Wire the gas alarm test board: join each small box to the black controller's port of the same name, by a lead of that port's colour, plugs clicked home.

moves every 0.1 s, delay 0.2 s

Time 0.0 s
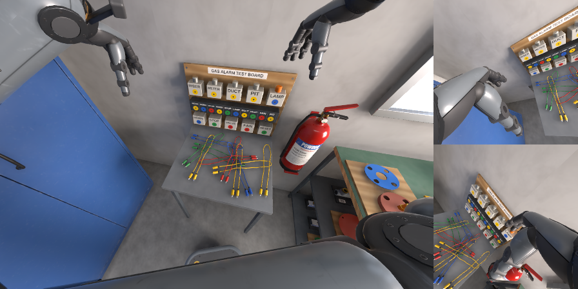C550 R555539346500600500487500599096t517487622i529606624m506607625r482607621e617537273 L442546339499600500514500401096t517513622i529394624m506393625r482393621e383546268 E492550

hold
R500501500 L500501500
R500505500e500506500 L500505500e500506500
R500511500e500512500 L500511500e500512500
R500516500e500517500 L500516500e500517500
R500520500e500521500 L500520500e500520500
R500525500e501523499 L500525500e499524499
R500527500e502522497 L500527500e499524498
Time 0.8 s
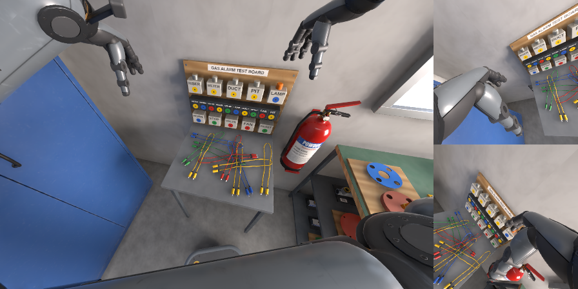C550 R555539346500600500487500599096t517487622i529606624m506607625r482607621e617538273 L442546339499600500514500401096t517513622i529394624m506393625r482393621e383547268 E492550

R500524500e501520498 L500524500e499522499
R500519499e500519500 L500519499e500519500
R500516499e500518500 L500516499e500517500
R500518500e500518500 L500518500e500519500
R500519500e500518500 L500519500e500519500
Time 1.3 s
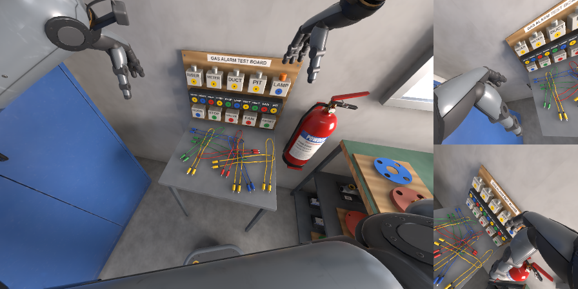C550 R555541346500600500487500599096t517487622i529606624m506607625r482607621e618538272 L442548339499600500514500401096t517513622i529394623m506393625r482393621e383548267 E492550

R500517500e500518501 L500517500e500517500
R500516500e500517500 L500517500e500516500
R500517500e500517500 L500517500e500517500
R500517499e500517500 L500517500e500518500
R500516500e500517500 L500515500e500516500
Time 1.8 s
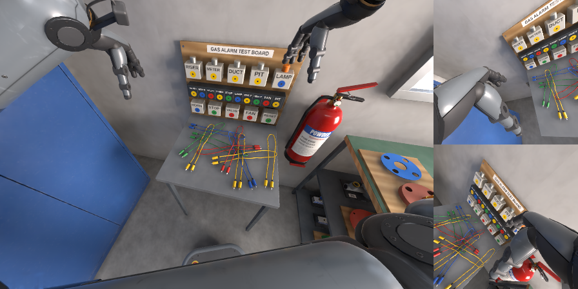C550 R555541346500600500487500599096t517487622i529606624m506607625r482607621e618538272 L442548339499600500514500401096t517513622i529394624m506393625r482393621e383548267 E492550

R500517500e499518500 L500517500e500518500
R500520500e500521500 L500520500e500521500
R500521500e500522500 L500521500e500522500
R500522500e500522500 L500521500e500522500
R500522500e500522500 L500521499e500522500
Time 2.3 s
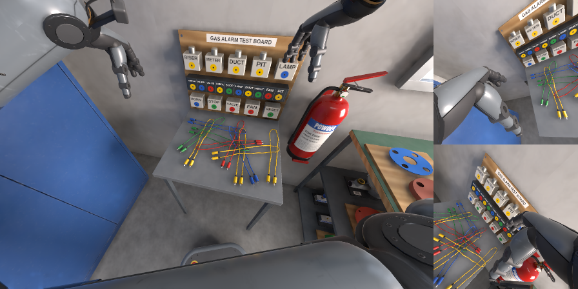C550 R555540346500600500487500599096t517487622i529606624m506607625r482607621e617538273 L442548339499600500514500401096t517513622i529394623m506393625r482393621e383548267 E492550

R500521500e500522501 L500521499e500521500
R500518499e500520501 L500519500e500519500
R500513499e499517502 L500514500e501516501
R500508500e498512503 L500508500e501511502
hold
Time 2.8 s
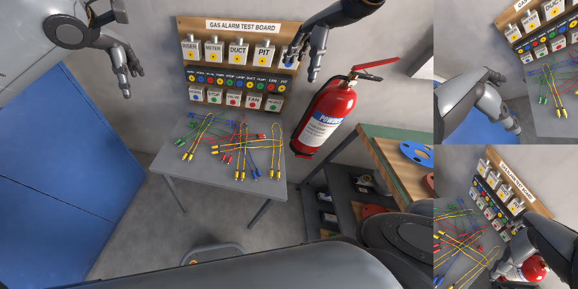C550 R555540346500600500487500599096t517487622i529606624m506607625r482607621e617538273 L442548339499600500514500401096t517513622i529394623m506393625r482393621e383547268 E492550

hold
R500500499
hold
hold
hold
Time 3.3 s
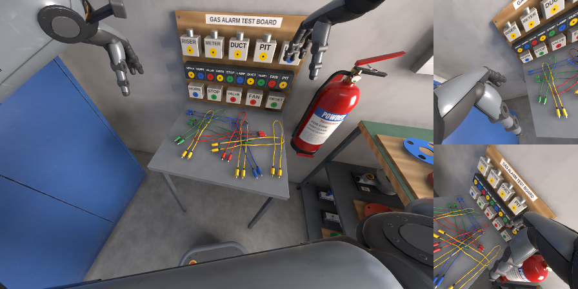C550 R555539346500600500487500599096t517487622i529606624m506607625r482607621e617537273 L442546339499600500514500401096t517513622i529394624m506393625r482393621e384546268 E492550

Lm500509501r500504501
Lm500534493r502523500
Lm500555472r505557482
Li500501500m500551457r505560457
Lm500529461r503541450
hold
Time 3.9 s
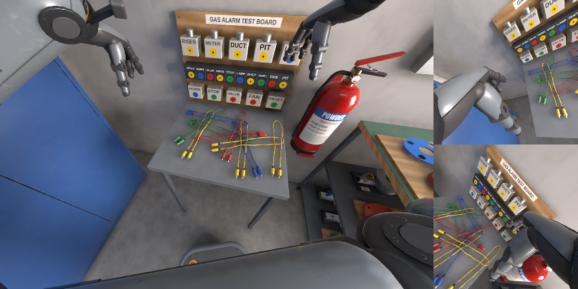C550 R555539346500600500487500599096t517487622i529606624m506607625r482607621e617537273 L442546339499600500514500401080t517513622i529394624m506438609r486434615e384546268 E492550

hold
Lm500501495r500500494
Lr500499496
Rm500491501r500497501 Lm500500497
Rm500466493r502477499
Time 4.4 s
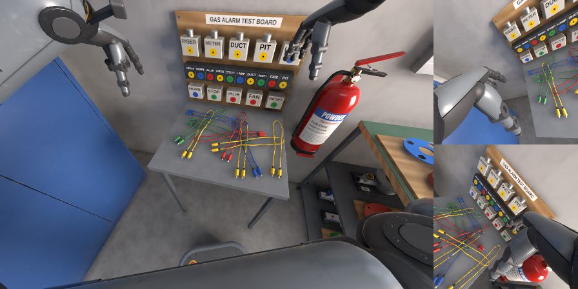C550 R555539346500600500487500599096t517487622i529606624m506607625r482607621e617537273 L442546339499600500514500401071t517513622i529395624m506456577r487460569e384546268 E492550

Rm500445472r505443481
Ri500499500m500449457r505439456
Rm500471461r503459450
hold
Rr500498488
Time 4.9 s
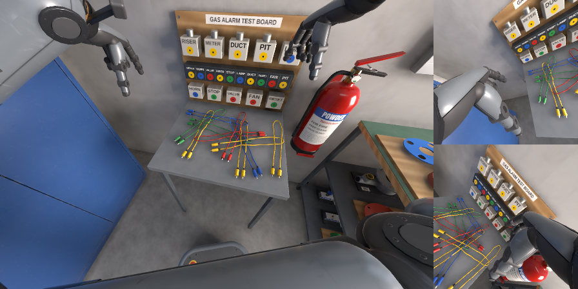C550 R555539346500600500487500599073t517487622i529605624m506549592r487545593e617537273 L442546339499600500514500401071t517513622i529395624m506456575r487459567e384546268 E492550

Rm500499495r500500495
Rr500501496
hold
L502500502502501499500
L504499505503502497500
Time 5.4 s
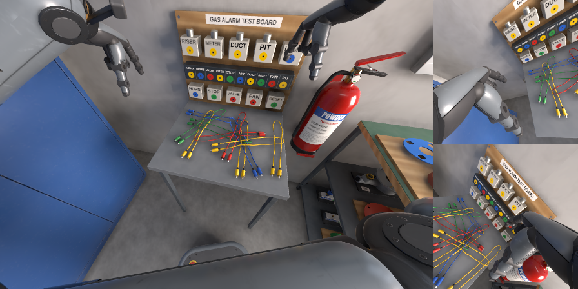C550 R555539346500600500487500599071t517487622i529605624m506544576r487540568e617537273 L442546339499600500514500401071t517513622i529395624m506456575r487459567e384546268 E492550

L505498508504504496500e498501497
L507498510506505496500e497498495
L508497512507505495500e497499495
L510495513509506494500e497501495
L511494514510507493500e496502494
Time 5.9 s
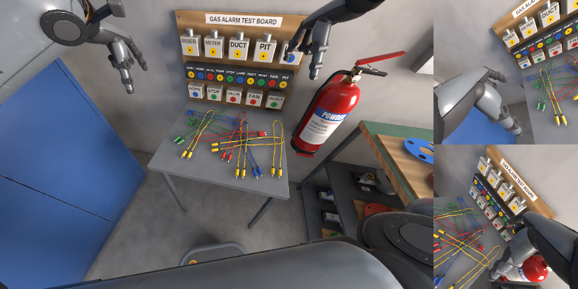C550 R555539346500600500487500599071t517487622i529605624m506544575r487540567e617537273 L445545344505600507508507401071t517513622i529395624m506456575r487459567e383546266 E492550

L512492515511509492500e495501492
L512490515513510492500e495500491
L513488515515510491500e495503491
L515485515516510491500e495500491
L515482514518510492500e496498492
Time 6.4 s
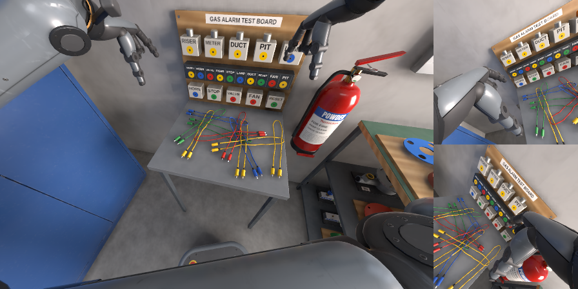C550 R555539346500600500487500599071t517487622i529605624m506544575r487540567e617537273 L452541353522594525494527404071t517513622i529395624m506456575r487459567e380547263 E492550

L516477514520510493500e496494492
L518476513522509495500e498489494
L521476511523509498500e499486496
L524481506522511500500e500481496
L526489498520514503500e500481495
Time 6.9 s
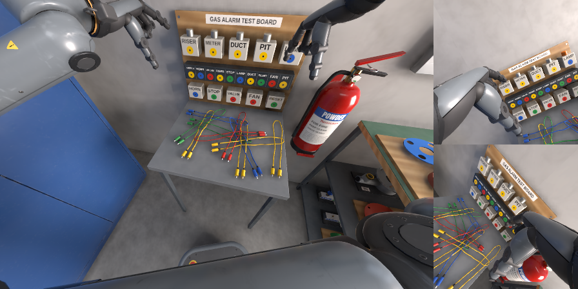C550 R555538346500600500487500599071t517487622i529605624m506544575r487540567e617537274 L462529361539577551483561422071t517513622i529395624m506456575r487459567e379541260 E492550

L526495488518518506500e500479492
L523495476519522512500e499480488
L518492464522524518500e497481482
L513492455524525524500e496482478
L506499451523525528500e496482474
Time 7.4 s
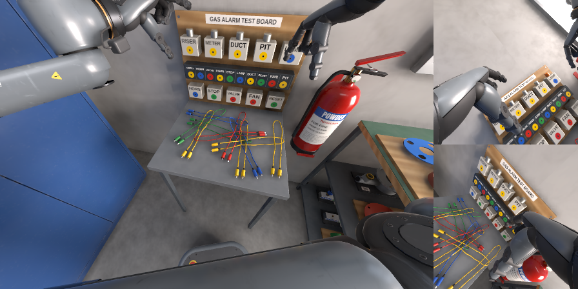C550 R555539346500600500487500599071t517487622i529605624m506544575r487540567e617537273 L476522355549561563453579461071t517513622i529395624m506456575r487459567e379531254 E492550

L497509451521524532500e497484473
L489519455518521534500e497488473
L479528460514518536500
L469533465509515537500
L460535470506512537500
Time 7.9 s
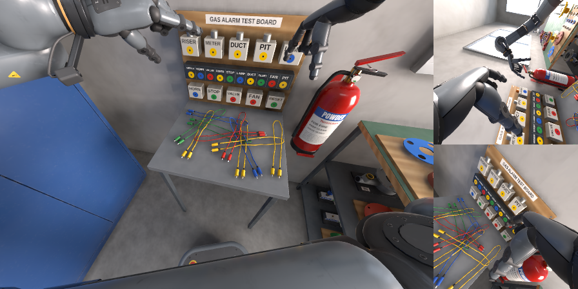C550 R555539346500600500487500599071t517487622i529605624m506544575r487540567e617537273 L475527331542561567411543517071t517513622i529395624m506456575r487459567e377523239 E492550

L453534475503509536500
L448530479500506534500
L445526481498503532500
L447521483497500528500
L449516484496499526500
